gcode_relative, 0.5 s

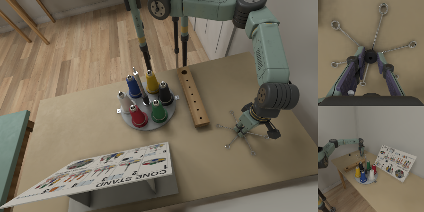R 806 190 25, 0 0 -100, -26 97 0, 25. Base. Camera 973 -106 646, -50 -2 -87, 18 97 -13

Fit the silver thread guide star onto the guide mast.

G91 G1 X-4.3 Y-9.3 Z43.3 A0.0 B0.0 C-0.7 S0.0
